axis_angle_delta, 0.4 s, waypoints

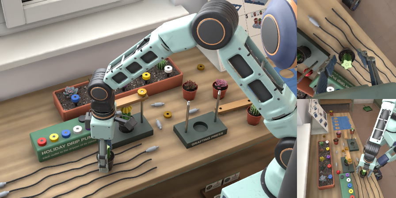R 419 346 51, 0 1 -100, -85 53 0, 76. Base. Camera -477 704 1183, 64 -36 -68, -47 -88 2

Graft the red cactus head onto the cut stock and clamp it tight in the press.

position: 0.0 0.0 0.0; rotation: 0.01 0.10 -0.99 0.9; gripper: 5.1
base: 0.0 0.0 0.0
